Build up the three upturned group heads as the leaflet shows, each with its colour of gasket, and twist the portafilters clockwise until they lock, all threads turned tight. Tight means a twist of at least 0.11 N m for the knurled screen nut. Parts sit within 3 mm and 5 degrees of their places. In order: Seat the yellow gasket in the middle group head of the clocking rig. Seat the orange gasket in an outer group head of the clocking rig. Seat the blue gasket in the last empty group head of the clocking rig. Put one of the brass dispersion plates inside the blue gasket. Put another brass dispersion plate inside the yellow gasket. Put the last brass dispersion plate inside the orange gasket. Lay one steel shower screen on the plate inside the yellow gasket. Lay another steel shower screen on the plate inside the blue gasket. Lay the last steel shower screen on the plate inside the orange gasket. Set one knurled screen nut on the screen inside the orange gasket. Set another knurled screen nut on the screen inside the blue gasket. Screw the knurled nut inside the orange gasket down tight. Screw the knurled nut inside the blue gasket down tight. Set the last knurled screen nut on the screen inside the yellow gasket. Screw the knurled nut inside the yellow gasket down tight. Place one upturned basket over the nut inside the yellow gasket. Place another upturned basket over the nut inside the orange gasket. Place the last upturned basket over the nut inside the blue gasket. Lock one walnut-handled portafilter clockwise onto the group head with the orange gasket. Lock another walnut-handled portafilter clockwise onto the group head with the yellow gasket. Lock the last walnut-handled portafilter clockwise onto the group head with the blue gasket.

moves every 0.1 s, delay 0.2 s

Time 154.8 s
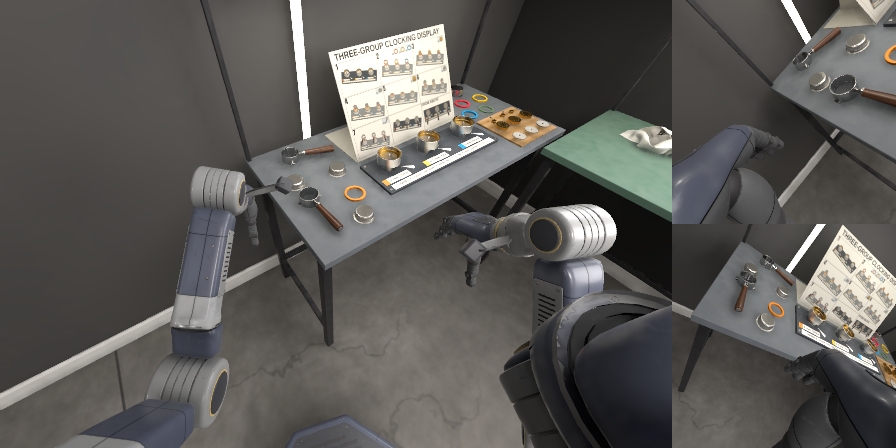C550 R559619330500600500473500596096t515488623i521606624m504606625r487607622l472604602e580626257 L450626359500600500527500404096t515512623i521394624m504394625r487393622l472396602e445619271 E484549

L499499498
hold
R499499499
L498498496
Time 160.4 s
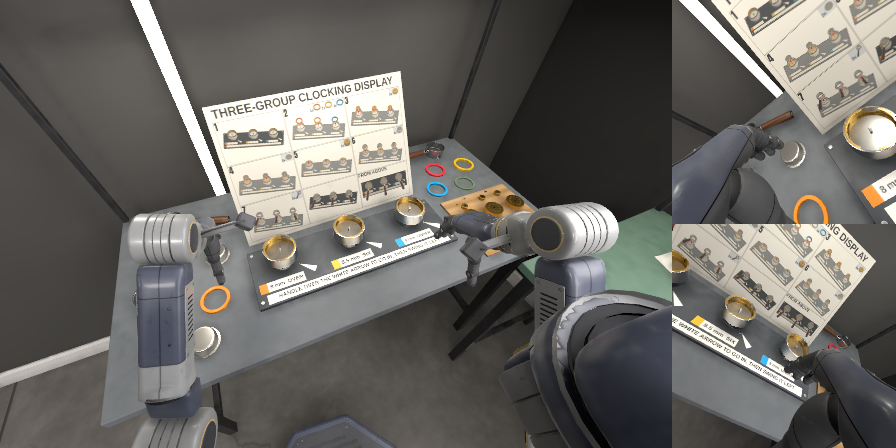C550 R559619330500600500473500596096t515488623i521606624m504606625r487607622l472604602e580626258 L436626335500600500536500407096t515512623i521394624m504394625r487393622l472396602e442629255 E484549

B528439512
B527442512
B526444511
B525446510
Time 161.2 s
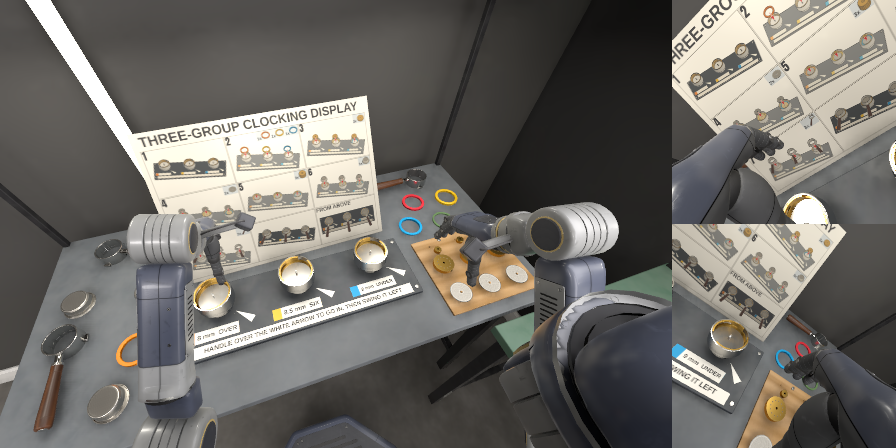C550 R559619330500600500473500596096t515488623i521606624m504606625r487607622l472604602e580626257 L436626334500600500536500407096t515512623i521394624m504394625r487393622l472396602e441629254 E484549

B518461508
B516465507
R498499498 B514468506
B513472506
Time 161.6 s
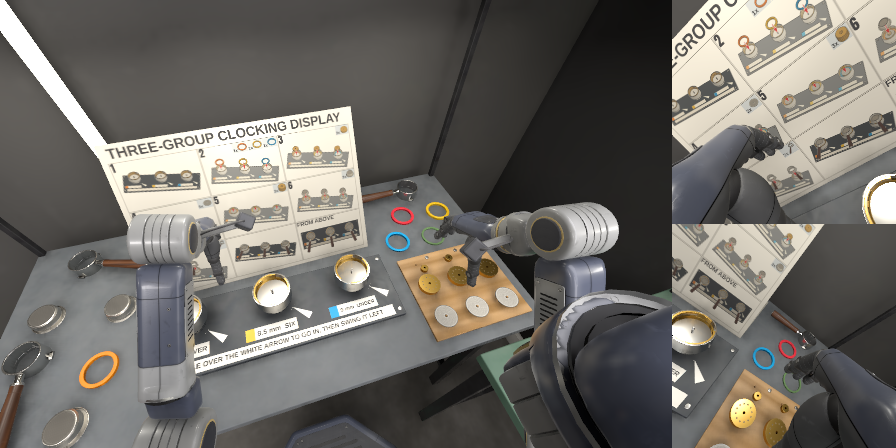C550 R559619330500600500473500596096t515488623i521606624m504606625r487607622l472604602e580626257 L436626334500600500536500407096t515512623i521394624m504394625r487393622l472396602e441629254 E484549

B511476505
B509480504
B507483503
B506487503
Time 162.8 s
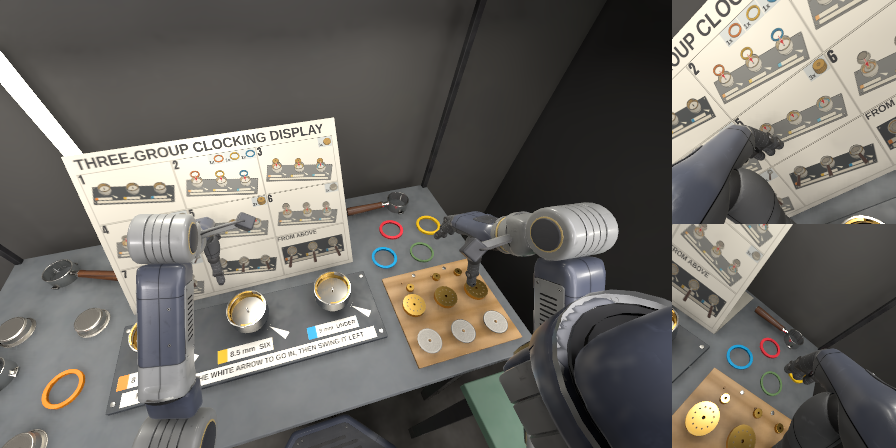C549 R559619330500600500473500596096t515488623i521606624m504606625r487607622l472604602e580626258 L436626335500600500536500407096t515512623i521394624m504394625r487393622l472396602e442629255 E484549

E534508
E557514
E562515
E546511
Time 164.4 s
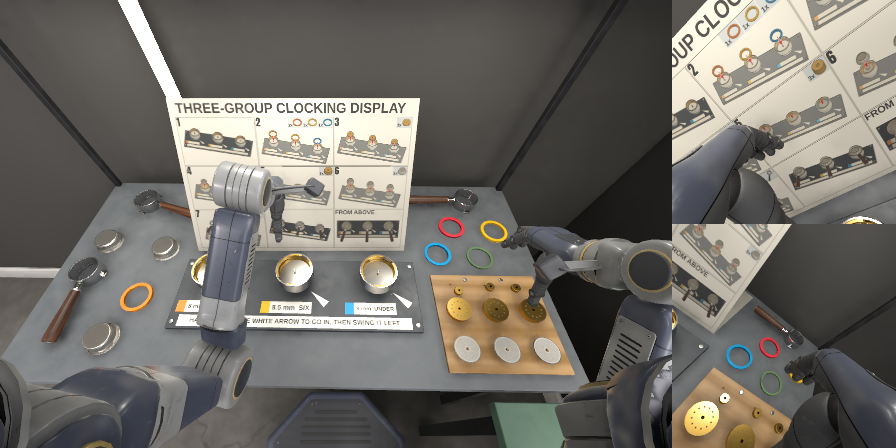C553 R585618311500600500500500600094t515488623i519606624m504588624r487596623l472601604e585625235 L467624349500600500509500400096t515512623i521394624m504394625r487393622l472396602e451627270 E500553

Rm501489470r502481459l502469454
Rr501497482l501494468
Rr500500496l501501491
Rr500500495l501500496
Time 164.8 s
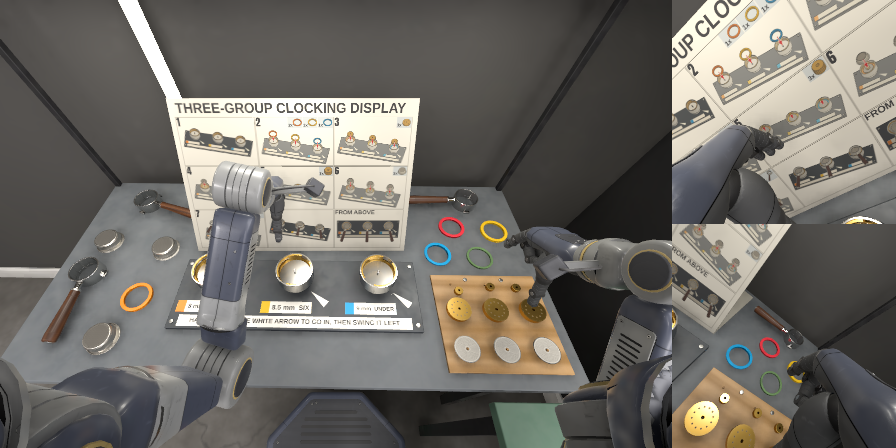C553 R585618311500600500500500600072t515488623i515605624m506544576r490540572l478538566e585625235 L467624349500600500509500400096t515512623i521394624m504394625r487393622l472396602e451627270 E500553

hold
Rl500500498
hold
hold
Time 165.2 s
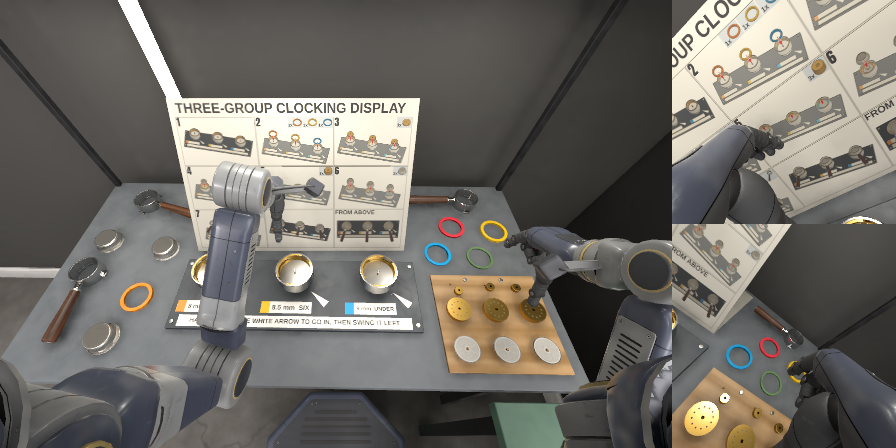C553 R585618311500600500500500600072t515488623i515605624m506544574r490540566l479539560e585625235 L467624349500600500509500400096t515512623i521394624m504394625r487393622l472396602e451627270 E500553

Li499500500m500513500r500505501
Li496500500m500539491r500528499l501515506
Li495500500m501557468r501560478l505546502
Li495500500m502547453r502559452l507563478
Lm502524459r504535447l506548454
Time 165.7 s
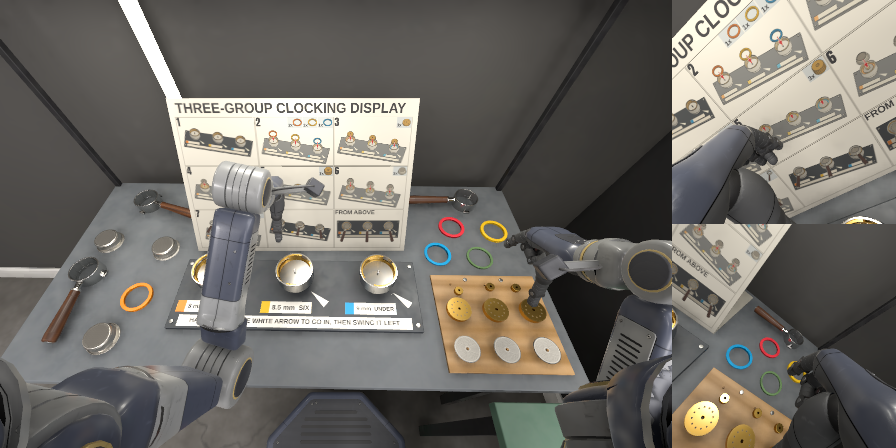C553 R585618311500600500500500600072t515488623i515605624m506544574r490540566l479539560e585625235 L467624349500600500509500400083t515512623i518394624m504433615r486425620l473414609e451627270 E500553

Ll503521458
Ll501502479
Lr500500498l500498494
Lr500500499l500499497
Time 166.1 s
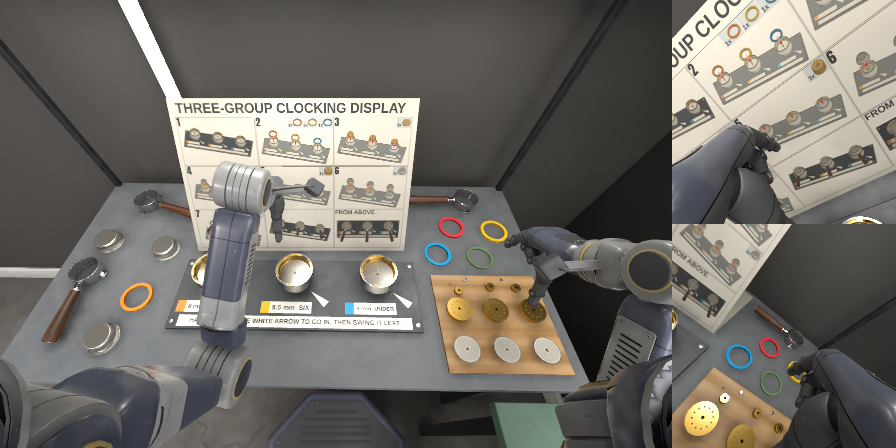C553 R585618311500600500500500600072t515488623i515605624m506544574r490540566l479539560e585625235 L467624349500600500509500400071t515512623i515395624m506457575r490460567l478462563e451627270 E500553

Ll500499497
R500500501t500506502i500488502 L496500498t500494502i500512502
R502503507t500512501i500483498 L490501496500502500500t500488501i500517498l501500499
R506507514500501500500i500484496 L481503494500504500500i500516496
R510511522500502500500t500511500i500488488 L471505492500506500500t500489500i500512488
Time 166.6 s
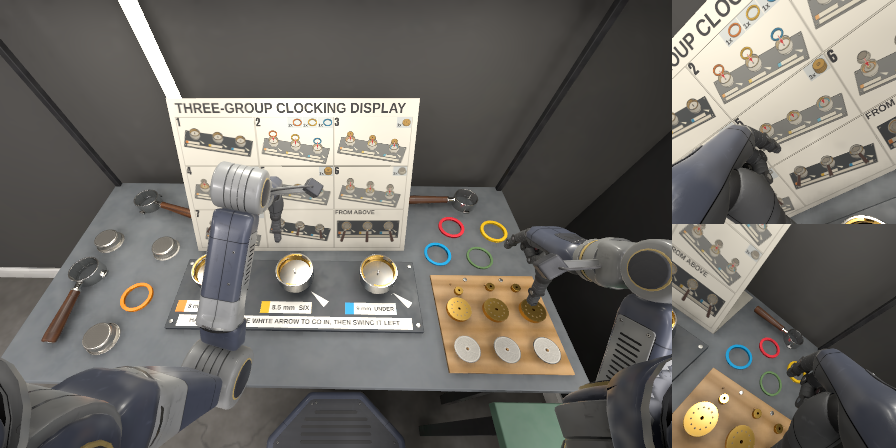C553 R585618312500600500501500600061t515493625i515594625m506544574r490540566l479539560e585624236 L465625348500600500508500400061t515507625i515406625m506457575r490460566l478461560e450628270 E500553

R514515530500503500500t500509495i501488485 L463507489500508500500t500491495i501512485
R517519537501504499500t500511489i501489488 L455509487500509500500t500489489i501511488
R518521541501504499500t500512483i501490494 L450509486500510500500t501488483i502510494
R519521543501504500500t500510486i501491498e515490518 L449509485500511500500t500490486i501509498
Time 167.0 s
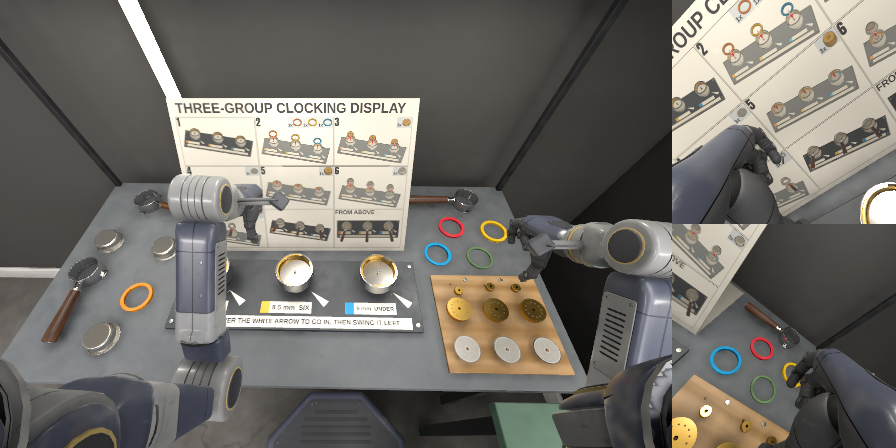C553 R591625325500600499505501600037t516508620i516577609m506544574r490540566l479539560e589623241 L450628344500600500497500400037t516492620i516423609m506457575r490460566l479461560e446630263 E500553

R520521543501504500500t501511492i501495500e515489520 L449510485500511500500t501489492i501505500
R520522543501504499500t501510497i500495500e512490523 L449510485500510500500t501490497i501505500
R519522543501504499500t502512499i501495500e511489525 L448509485500510500500t501488499i500505500
R519522543501504499500t500502499i501495498m500500499l500500499e509488527 L448510485500511500500t500498499i501505498m500500499r500500499l500500499
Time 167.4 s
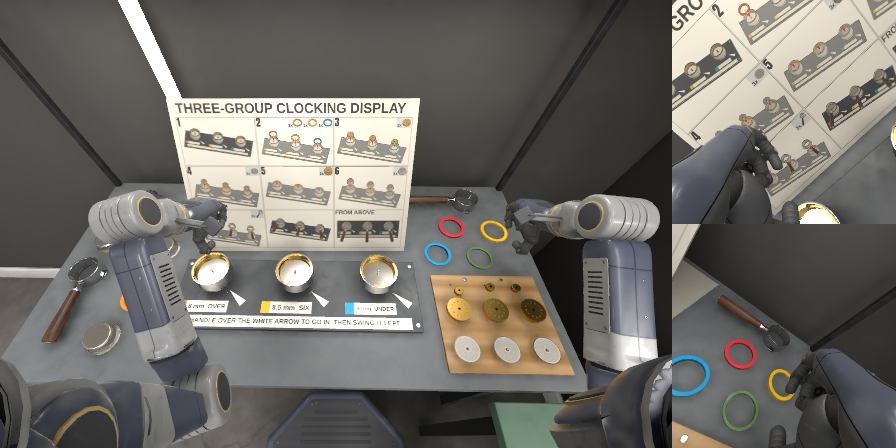C553 R600635345500600499510501599020t516521607i517569608m506544574r490540566l479539560e595618250 L427632338500600500481500402020t517479607i517431608m506457575r490460566l479461560e442631260 E500553

R519522541502504500500t499495500i500498500m501500500l500501500e507487528 L449510485500511500500t500504500i500502500m500499500r500501500l500501500
R518522539502504500500t500499500i500499500 L449510485500511500500t500501500r500501500l500500501
R517520534501504499500t501502500m500500501 L450510485500511501500t501498500r500500501l500500501
R513518527501503499500t501504500 L453511486500510501500t500496500
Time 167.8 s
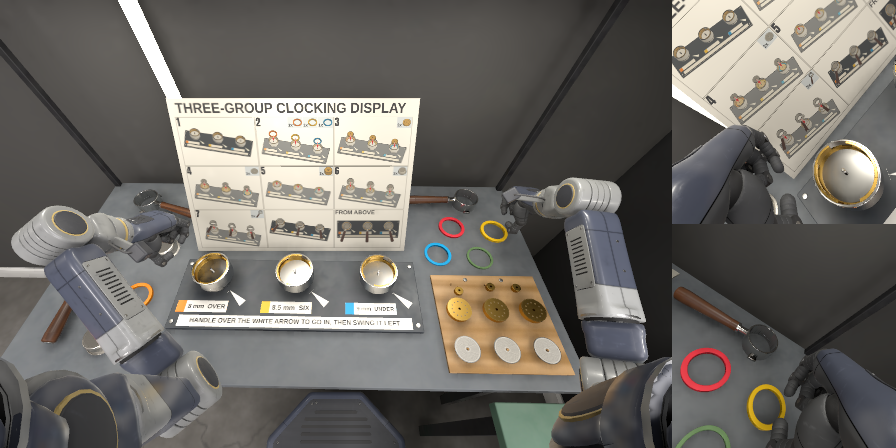C553 R609645363499600499516501599017t516522606i517565608m507543574r490540566l479539559e599612262 L405637332501600500464501407016t517477606i518435608m506456574r490460566l479461560e436629264 E500553

R509515520t501504500l500499500 L458511488500509500500t500496500i500501500
R506511512501502500500t500506498i501493497m500500499r500501499l500500499 L465511489500507500500t500492497i501509496m500501498r500499498l500500498
R503508506t500501500i500499500m500500499r500501500l500499500 L474510492500506501500t500499500i500501500m500501500r500500499l500500499
Rt500503499i500497499l501500500 L484509494499504501500t501500501
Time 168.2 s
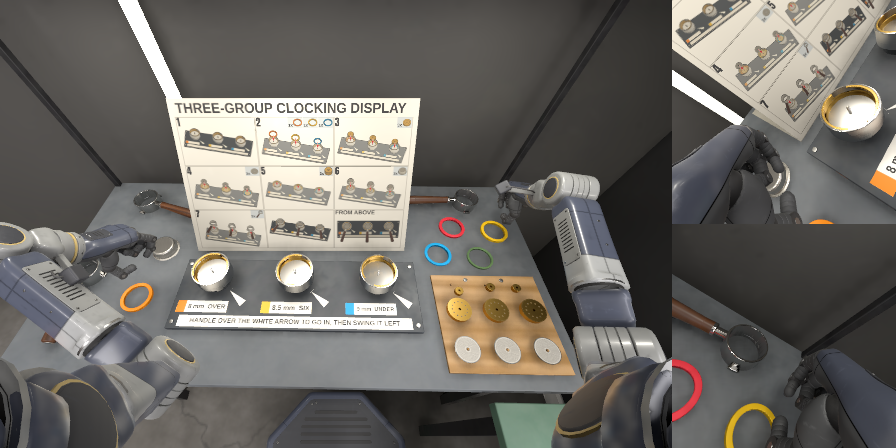C553 R613653373500600499519501598010t518528606i518564607m506543574r490540566l478539560e599609270 L386642327501600501452501412009t517471606i518437607m506456574r490460566l478461560e426625269 E500553

R501500500t500499501i499504502m500500501r500500501 L491506496499502501500t500502502i499495502m500500501r500500501
L496503498500501500500
Li500499500
hold
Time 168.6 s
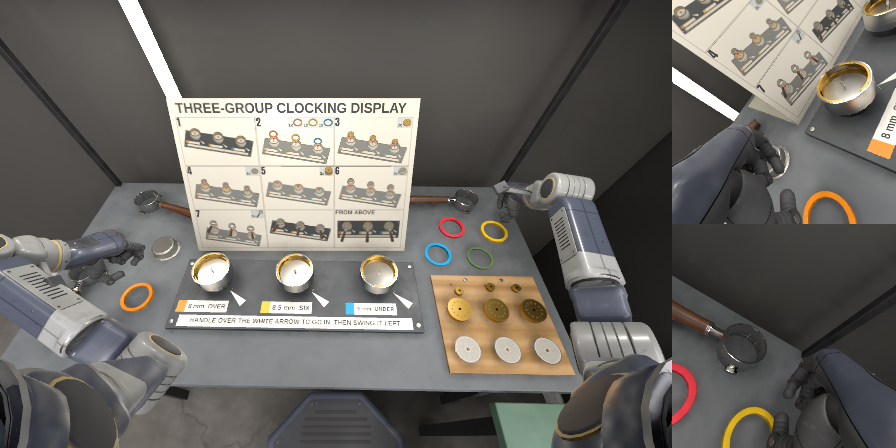C553 R614654374500600500520500598009t517530606i518564608m506543574r490540566l479539560e598608271 L381645325501600500448500415009t518471607i518435608m506457574r490460566l478461559e423624269 E500553

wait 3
R499499498
hold
hold
R500499499
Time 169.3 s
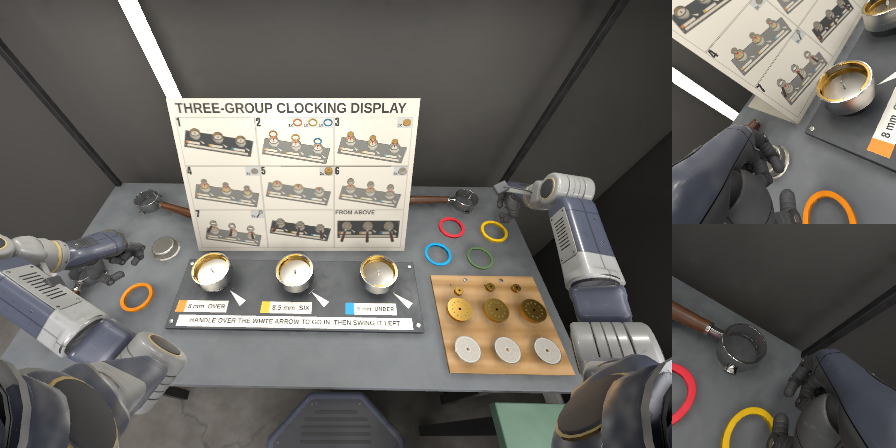C553 R614654373500600500520500598010t517529606i517565608m506543575r490540566l479539560e598609271 L381645325501600500448500414010t517471607i518435608m506457574r490460566l478461559e423624269 E500553

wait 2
R500504500
R500511501
R500517502
R500520501501500499500
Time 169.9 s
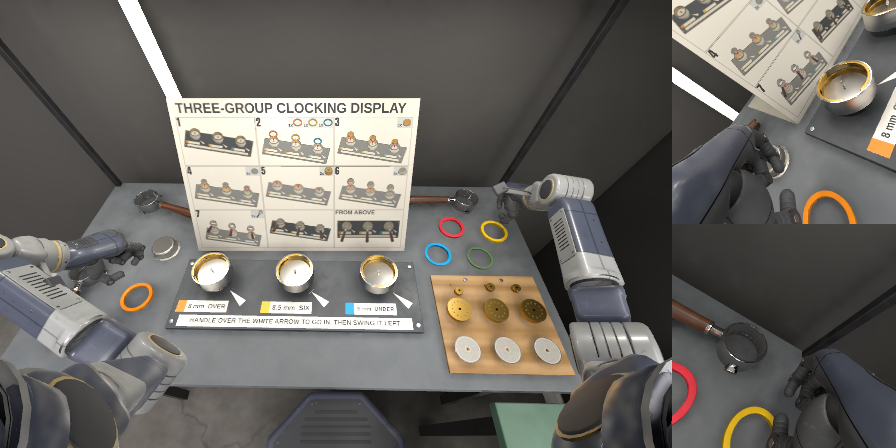C553 R614656374500600499519501598010t517529606i517565608m506543575r490540566l479539560e598609271 L381645325501600500448500414010t517471607i518435608m506457574r490460566l478461559e423624269 E500553

R500520500
R500517499
R500512499 L500499499
R500508499
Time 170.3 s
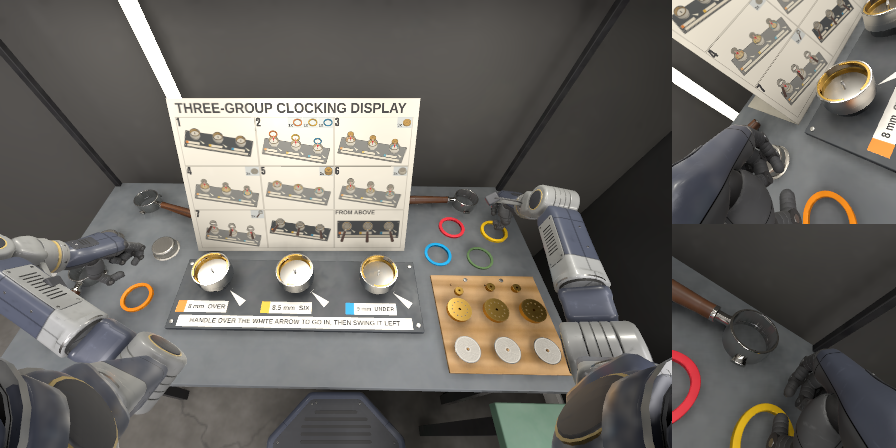C553 R614665374501600500519500598010t517529606i517565608m506543575r490540566l479539560e596610272 L381645325501600500448500414010t517471607i518435608m506457574r490460566l478461559e423624269 E500553

R500504499
hold
hold
hold
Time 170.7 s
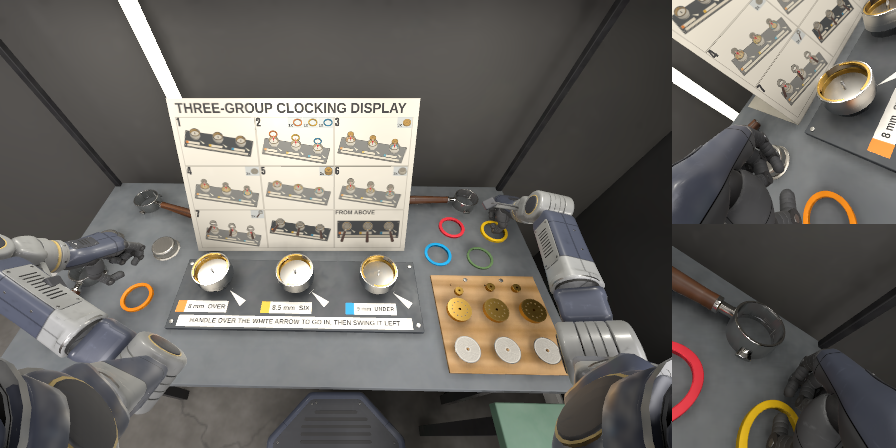C553 R614667375501600500519500598010t517529606i517565608m506543575r490540566l479539560e595611272 L381645325501600500448500414010t517471607i518435608m506457574r490460566l478461559e423624269 E500553

R500498499t500504500i501495500
Rt500505500
Ri501495500
Ri500495500
Ri500495500
Rt500501500i500495500
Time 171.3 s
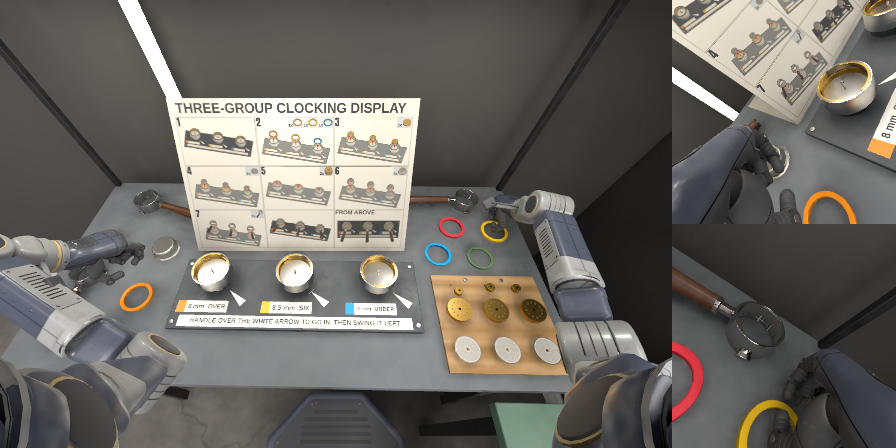C553 R614667375501600500520500598003t517534606i518560608m506543575r490540566l479539560e595611272 L381645325501600500448500414010t517471607i518435608m506457574r490460566l478461559e423624269 E500553

Rt500502500i501494499
Rt500503500i501495499
Rt500501500i500499499
Rt500501499i500498499m500500499r500500499
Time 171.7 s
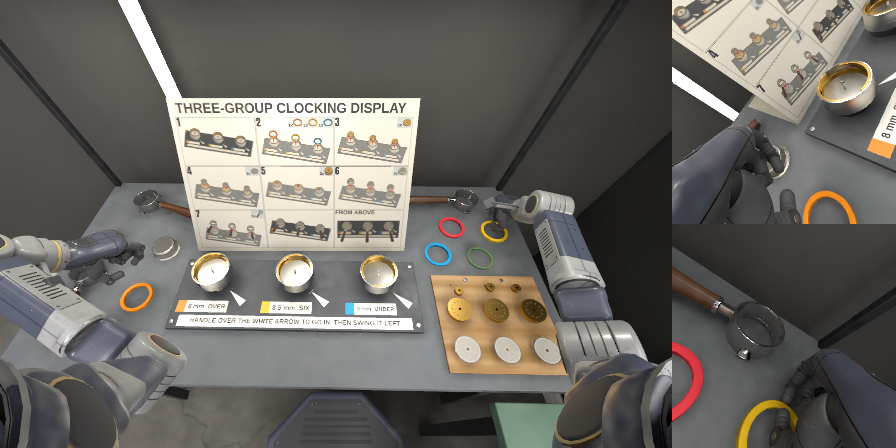C553 R614667375501600500520500598000t517535606i519554608m506543574r490540566l479539560e595611272 L381645325501600500448500414010t517471607i518435608m506457574r490460566l478461559e423624269 E500553

Rt501503497i501496497m500500497r500500497l500500498
hold
Rt501505498i501495498m500500497r500500497l501500497
Rm500500497r500500497
Rm500500497r500500497l501500497
Rt500505498m500500497r500500497
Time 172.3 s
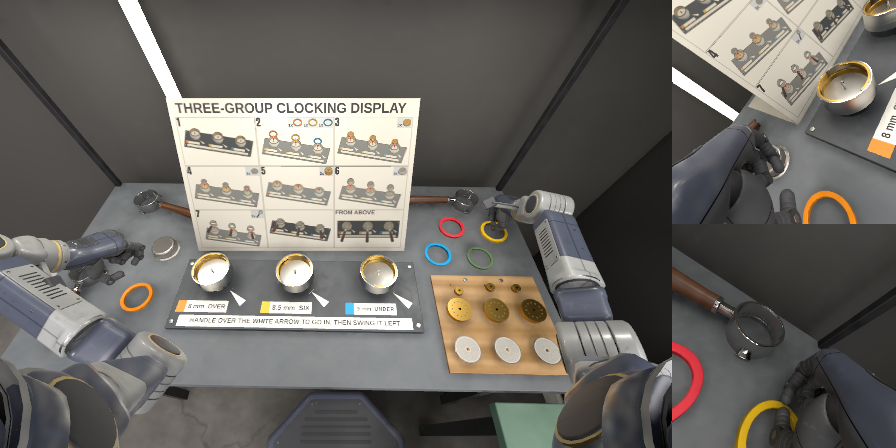C553 R614667375501600500519500598000t518535606i519553608m506543571r490540562l479539557e595611272 L381645325501600500448500414010t517471607i518435608m506457574r490460566l478461559e423624269 E500553

Rm500500497r500500497l500500498
Rm500500497l500500498
R500498499i501495497m500500497r500501497l500500498
R500495499
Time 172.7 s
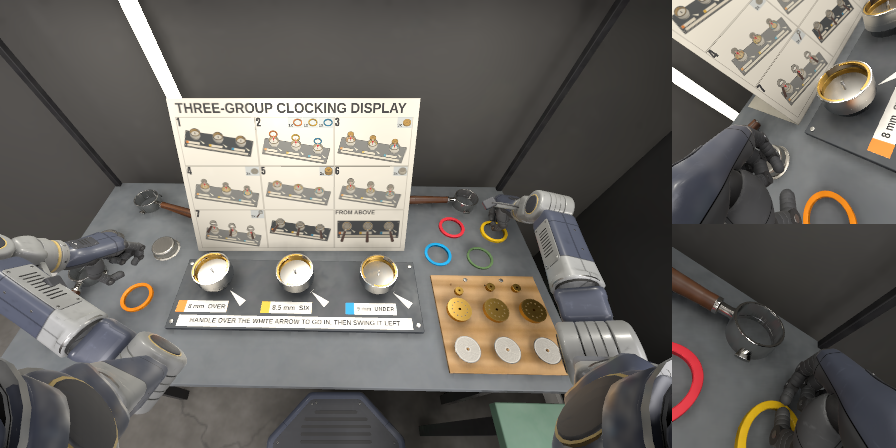C553 R614667375501600500519500598000t518535606i519553608m506543567r490540559l479539554e595611272 L381645325501600500448500414010t517471607i518435608m506457574r490460566l478461559e423624269 E500553

R500488499m500501497l500501499
R499481499e506495499
R496472498500499500500r499501499l500501499e508494498
R492464497500498500500e508494498
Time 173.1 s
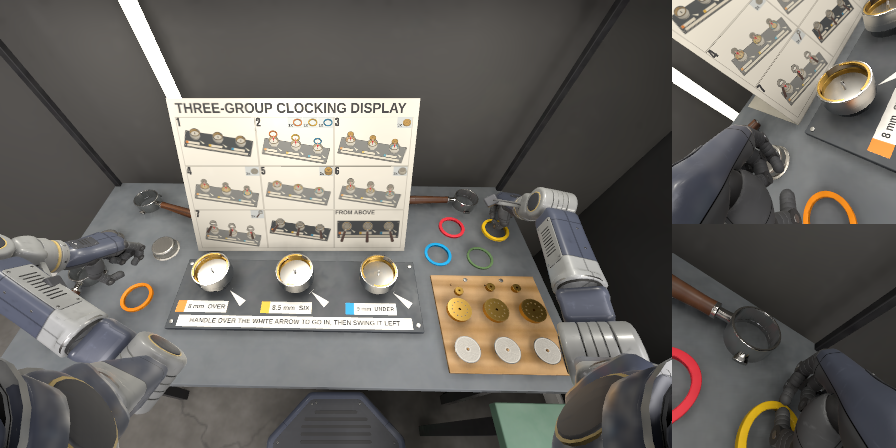C553 R614662374501600500519500598000t518535606i519553608m506544563r491541557l479540552e596610271 L381645325501600500448500414010t517471607i518435608m506457574r490460566l478461559e423624269 E500553

R483459494500497501500
R474457492500496501500m500501500r500502499l500501499
R463463489499496500500
R456472487499497500500
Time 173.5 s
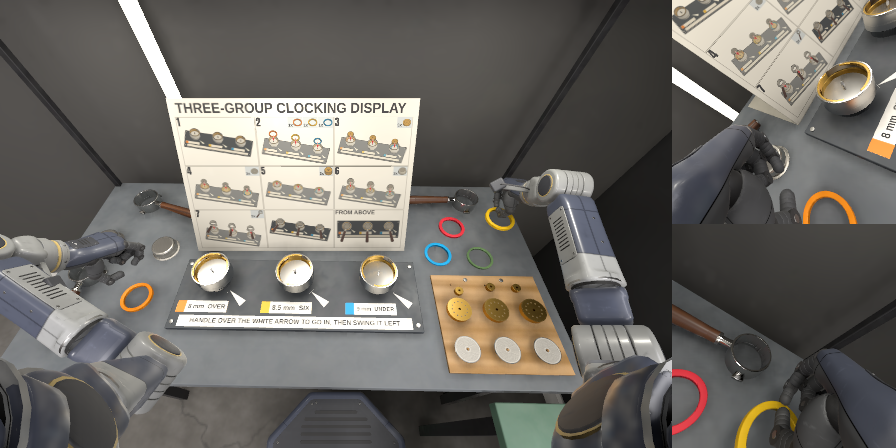C553 R606645373500600501515499599000t518535606i519553608m506545563r490542556l478541551e599609270 L381645325501600500448500414010t517471607i518435608m506457574r490460566l478461559e423624269 E500553

R450482486500497500500e494507498
R448490485500497500500e492508498
R447495485499496501500e489509500
R447498485499496501500e487509501
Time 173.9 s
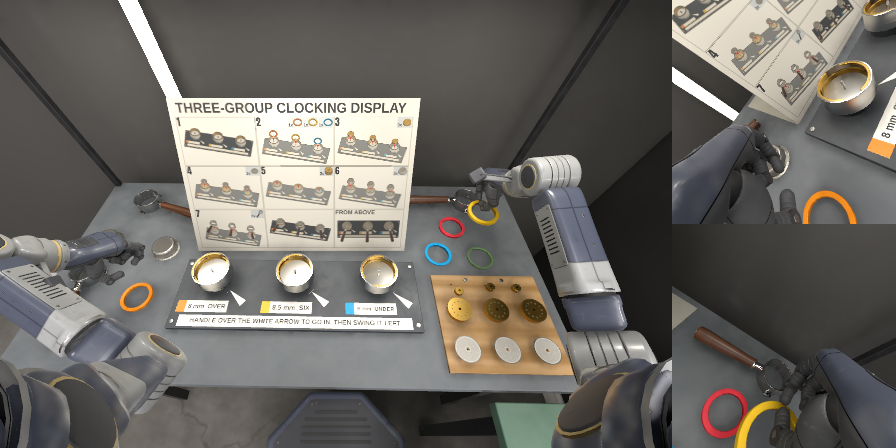C553 R586636367501600501511499599000t518535606i519553608m506545563r490543556l478541551e596612268 L381645325501600500448500414010t517471607i518435608m506457574r490460566l478461559e423624269 E500553

R447500484500497500500e487508502
R447500484500497500500
R447499485500496500500
R448500485499496500500
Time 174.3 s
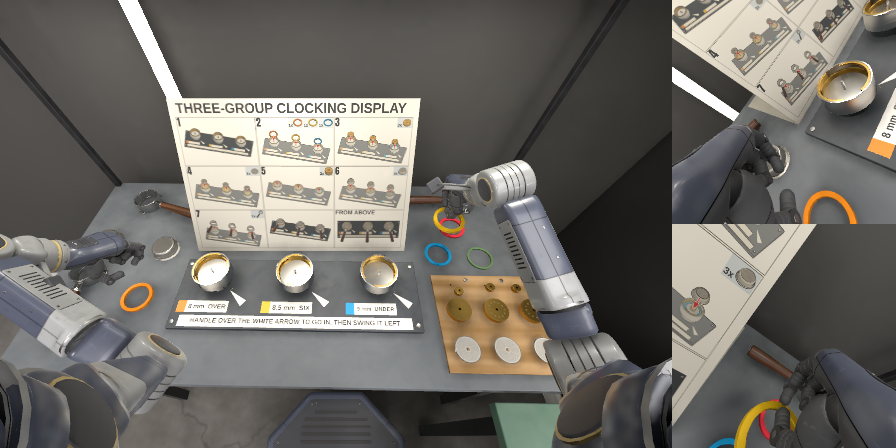C553 R562636361501600501506499600000t518535606i519553608m506545563r490543556l478541551e590616268 L381645325501600500448500414010t517471607i518435608m506457574r490460566l478461559e423624269 E500553

R448500485499497501500e487503512
R448500485500497501500e487501513
R448499485500496500500e485500515
R447499485500496500500e482499518
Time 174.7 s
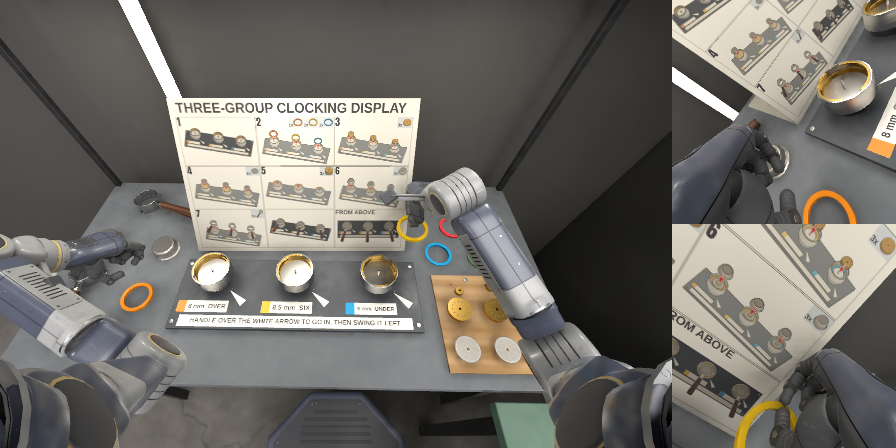C553 R539636354500600500500500600000t518535606i519553608m506545563r490543556l478541551e584618273 L381645325501600500448500414010t517471607i518435608m506457574r490460566l478461559e423624269 E500553

R447500485500497500500e481498519
R448500484500497500500e479496520
R449500484500496500500e477495521
R449500485500496501500e475494522
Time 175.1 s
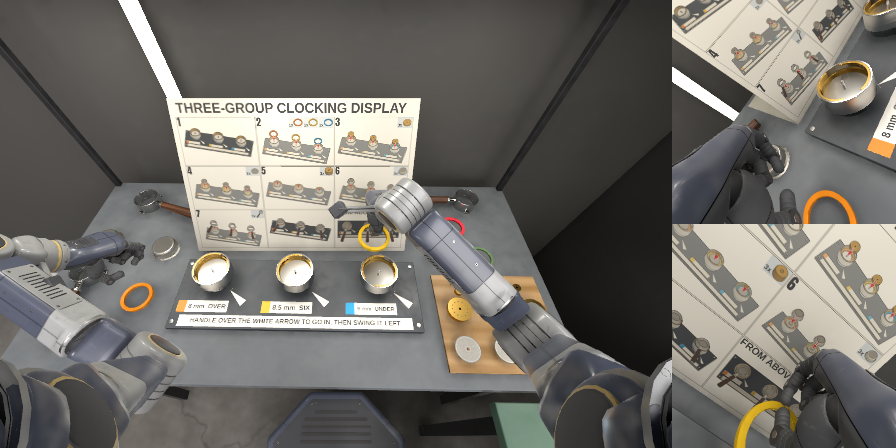C553 R515636348501600500495500600000t518535606i519553608m506545563r490543556l478541551e576617281 L381645325501600500448500414010t517471607i518435608m506457574r490460566l478461559e424624269 E500553

R448501485500497501500
R449502485500497500500
R451506485500496500500
R456509487500497501500
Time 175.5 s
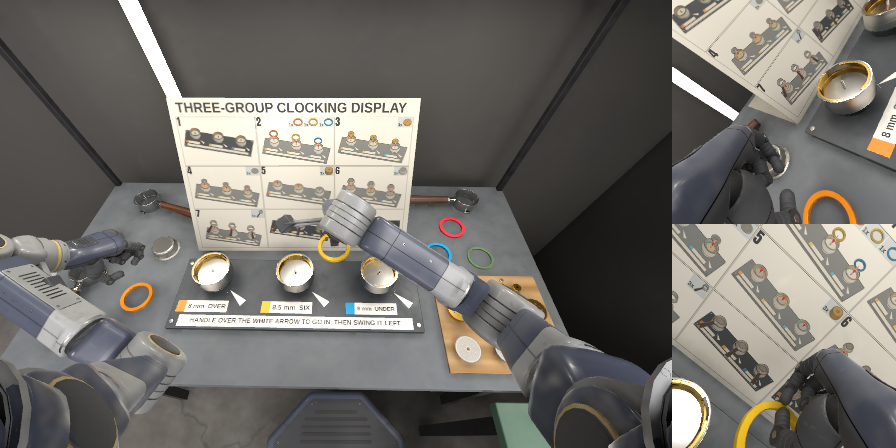C553 R492637342501600500490500599000t518535606i519553608m506545563r490543556l478541551e563614290 L382645325501600500448500414010t517471607i518435608m506457574r490460566l478461559e424624269 E500553

R465513489500498501500e479496507
R475515492500498501500
R486515495
R494512497501499501500
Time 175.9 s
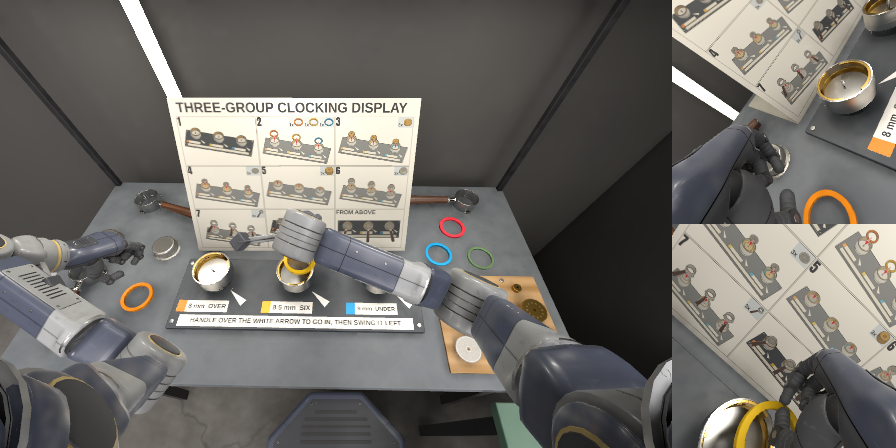C553 R476642337501600500486500599000t518535606i519553608m506545563r490543556l478541551e553613293 L382645325501600500448500414010t517471607i518435608m506457574r490460566l478461559e424624270 E500553

R499506498
R501501498500499500500
R501500499
hold
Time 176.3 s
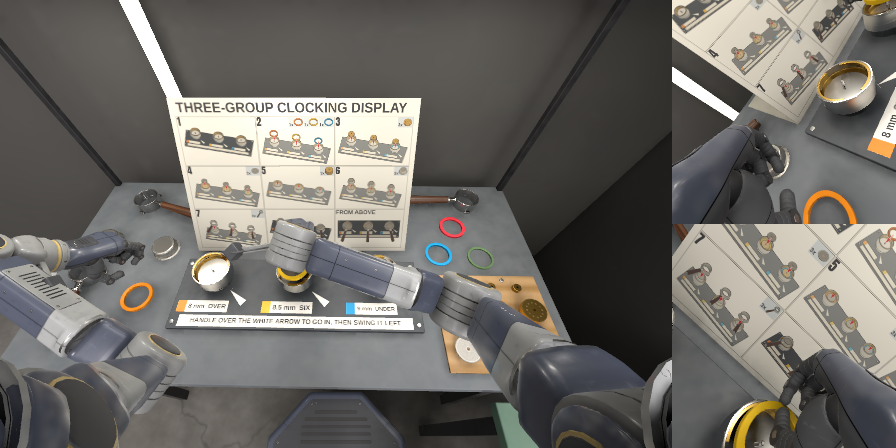C553 R474646337500600500485500599000t518535606i519553608m506545563r490543556l478541551e552614292 L382645325501600500448500414010t517471607i518435608m506457574r490460566l478461559e424624270 E500553

hold
R502499499501500500500
R503500500502500500500
R503501500506501501500
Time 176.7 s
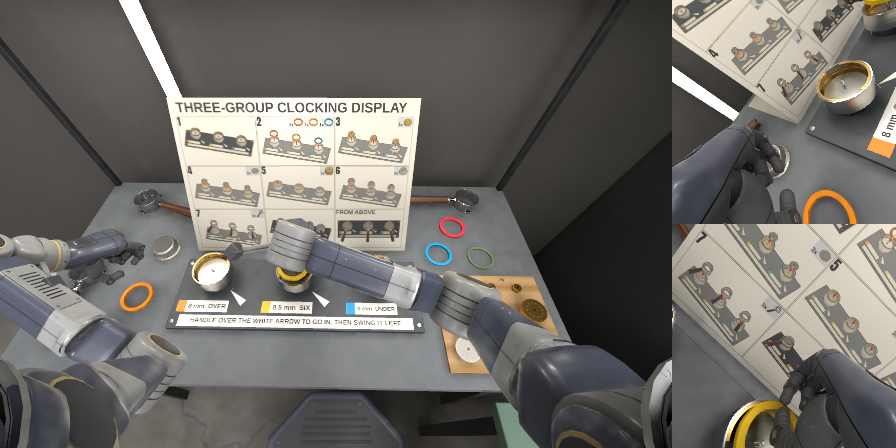C553 R474646337500600501485499599000t518535606i519553608m506545563r490543556l478541551e553614292 L382645325501600500448500414010t517471607i518435608m506457574r490460566l478461559e424624269 E500553

R502502499510501502500
R501503497511500502500
R501504496511500502500
R501504497509500502500
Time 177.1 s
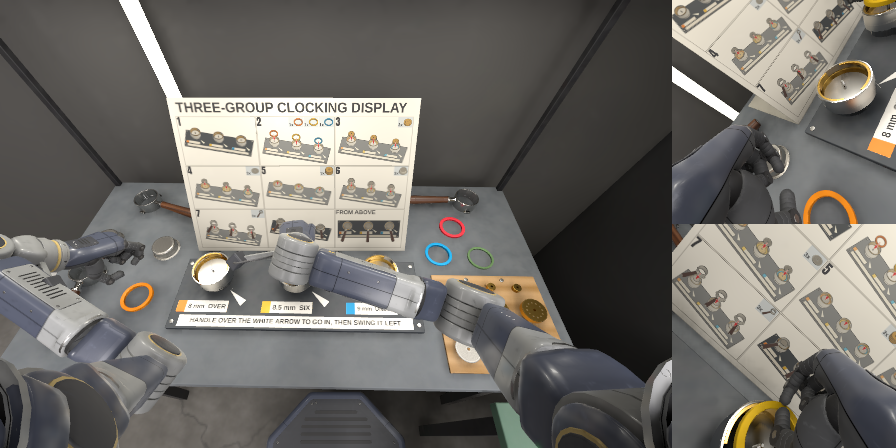C553 R474647337498599513485487598000t518535606i519553608m506545563r490543556l478541551e555617289 L382645325501600500448500414010t517471607i518435608m506457574r490460566l478461559e424624270 E500553

R501505497507500501500
R501505498504500500500
R501503499502500500500
R501502498
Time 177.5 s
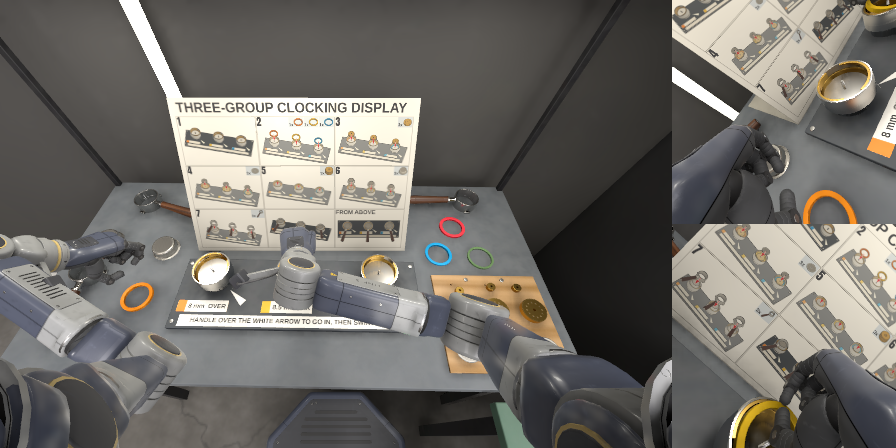C553 R474649337497597524486476596000t518535606i519553608m506545563r490543556l478541551e556619285 L382645325501600500448500414010t517471607i518435608m506457574r490460566l478461559e424624270 E500553

R501501498501500501500t501505498
hold
hold
hold
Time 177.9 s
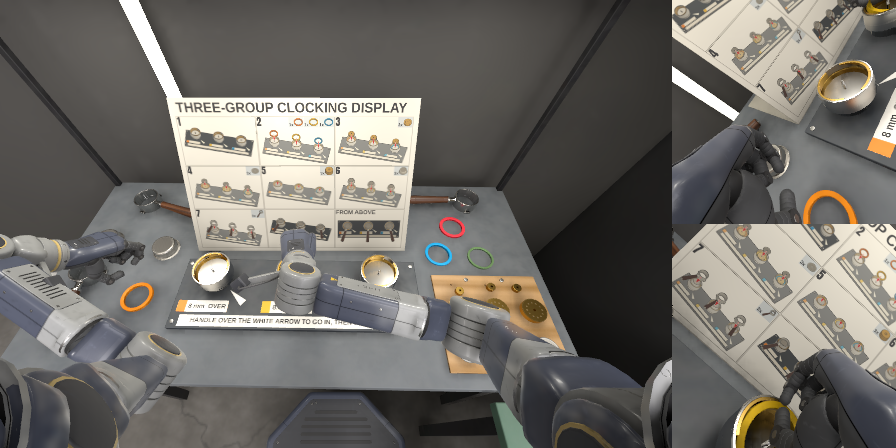C553 R474650337496597525486475596000t518535606i519553608m506545563r490543556l478541551e557620284 L382645325501600500448500414010t517471607i518435608m506457574r490460566l478461559e424624270 E500553

hold
hold
R502500499
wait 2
R501499499
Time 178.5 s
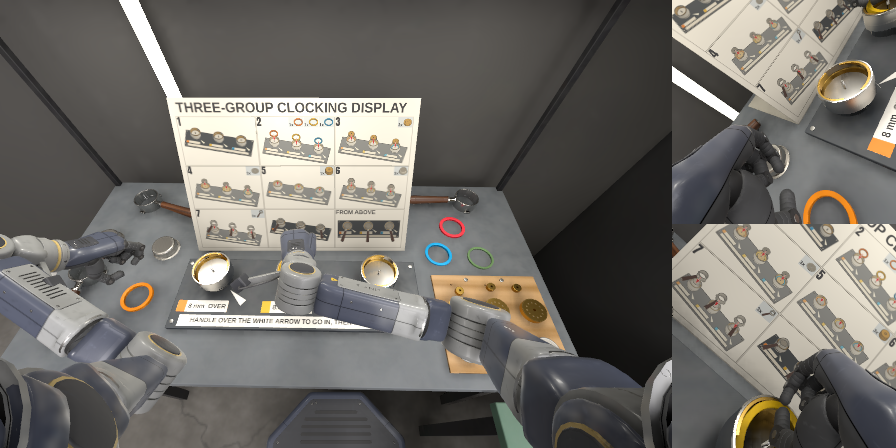C553 R474650337496597525486475596000t518535606i519553608m506545563r490543556l478541551e557620284 L382645325501600500448500414010t517471607i518435608m506457574r490460566l478461559e424624270 E500553

hold
Rt501502499i500498499
Rt500501500i500499500
Rt500498500i500502500
Rt500497501i500503500
Rt500495501i500504500
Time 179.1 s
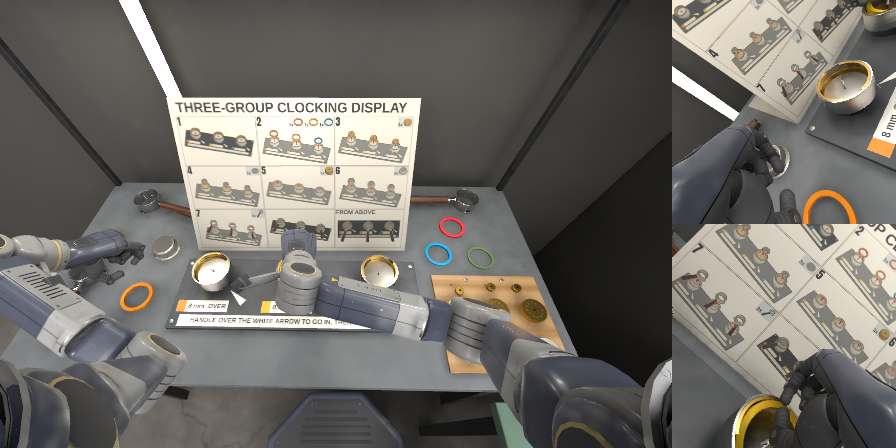C553 R474650337496597525486475596000t518535606i519554609m506545563r490543556l478541551e557620284 L382645325501600500448500414010t517471607i518435608m506457574r490460566l478461559e424624270 E500553

Rt500497500i499507500m500499503r500498502l500499502
Rt500500499i499505499m500498507r500499504l500499503
Rm500498507r500498507l501498506
Rm500499507l500500504
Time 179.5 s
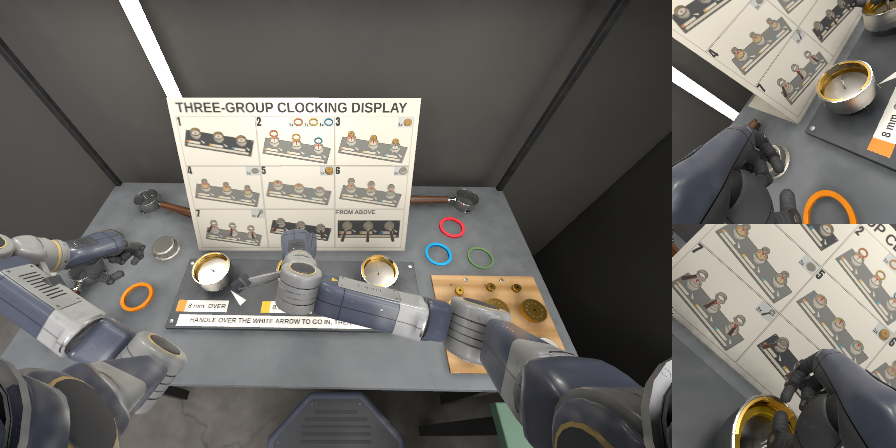C553 R474650337496597525486475596006t518531607i519559609m506545564r490542557l478541552e557620284 L382645325501600500448500414010t517471607i518435608m506457574r490460566l478461559e424624270 E500553

R500499497m500500505r500500504l500500502
R500499496497500499500r500500502l500500502e499496505
R501500496493500499500r500500502
R501500497494500499500
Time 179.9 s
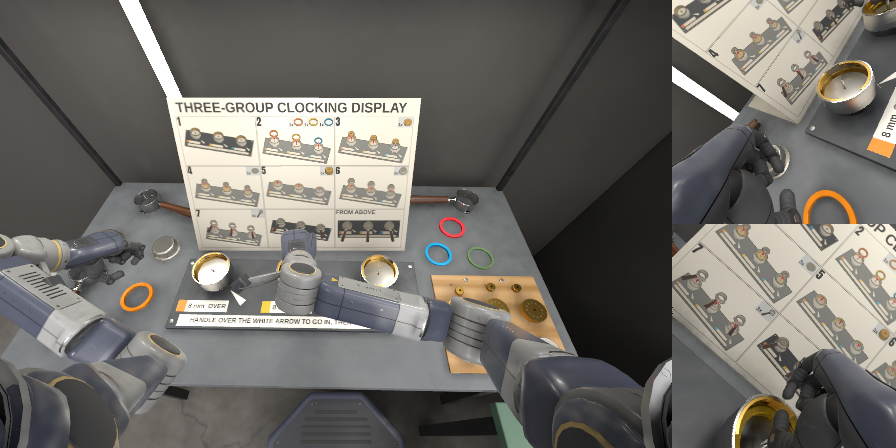C553 R474650336496597524486476596005t518533606i518561608m506543573r490541563l478540556e557619285 L382645325501600500448500414010t517471607i518435608m506457574r490460566l478461559e424624270 E500553

Rr500500502l501500502
R501499499499500500500r500499501
Rr500499501
hold
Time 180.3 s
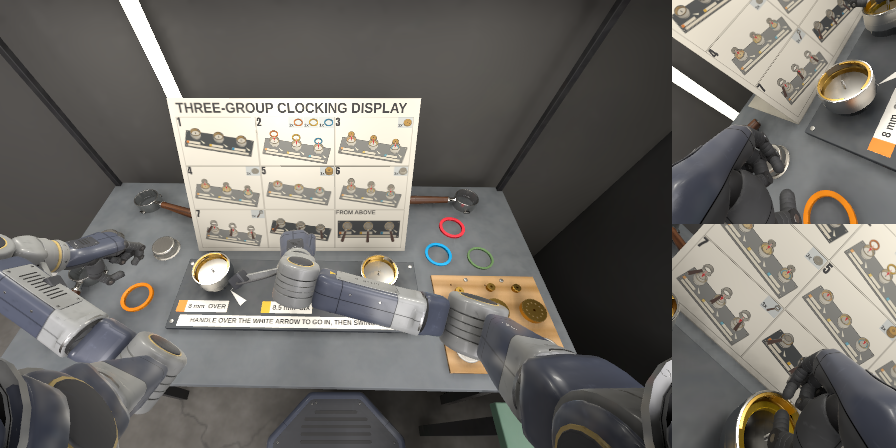C553 R474650335498598517485482597005t518533606i518561608m506543574r490541565l479540559e556619286 L382645325501600500448500414010t517471607i518435608m506457574r490460566l478461559e424624269 E500553

R502498499 L501503499
R501497499l500499500 L501510499
R503493499500499500500t499497500i499503500 L502519499500500501500
R506488500500497499500 L502526499
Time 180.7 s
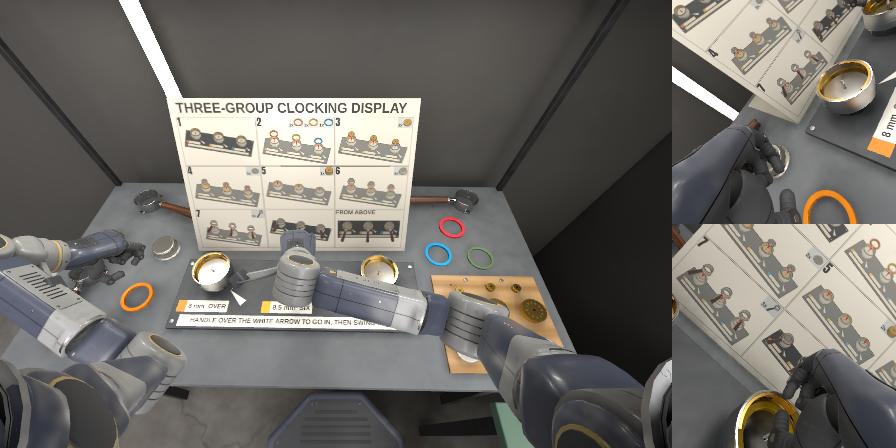C553 R474650335498599517485483597005t518533606i518561608m506543574r490540566l479540559e556619286 L382646325501600500448500414010t517471607i518435608m506457574r490460566l478461559e424624269 E500553

R514486502499495499500 L503529499
R526486504499492499500 L502526499
R538488506498489498500e536500490 L502523499
R548491508498487498500e543498486 L501519499
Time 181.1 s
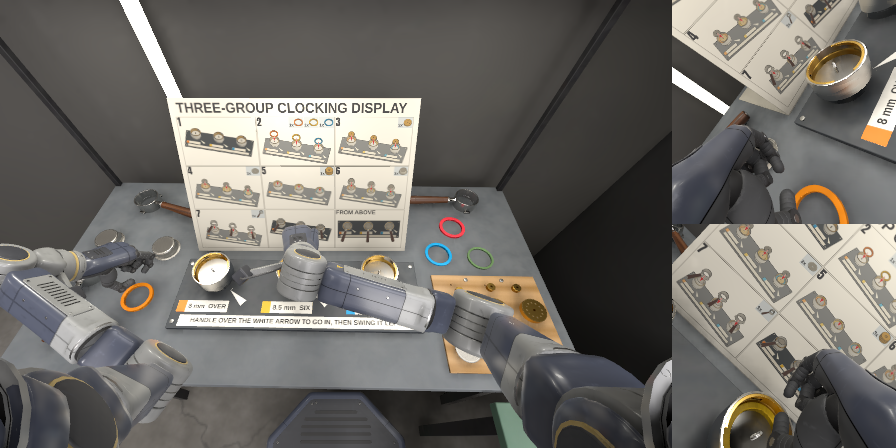C553 R479645336498599516480484597009t517530606i518564608m506543574r490540566l479539559e562619285 L382658325500600499448500414010t517471607i518435608m506457574r490460566l478461559e427626266 E500553

R553494510497486498500 L501514499
R554496510497485498500 L501510499
R553497510497485497500e542489482 L501506499t500495500i500505500
R554499510497486497500e541484485
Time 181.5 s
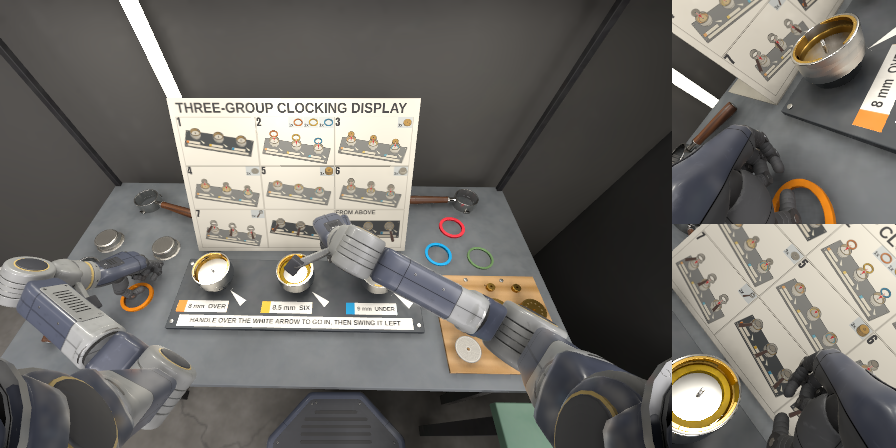C553 R499642340498599512460488591009t517530606i518564608m506543574r490540566l479539559e581618276 L382666325500600500448500414010t517471607i518435608m506457574r490460566l478461559e428627265 E500553

R554500510497486498500e540480486 L500500499i500505500
R554500509497485499500 Li501505500
R554499510497485499500 Li501505500
R553500510497486499500 Lt500499500i501505500
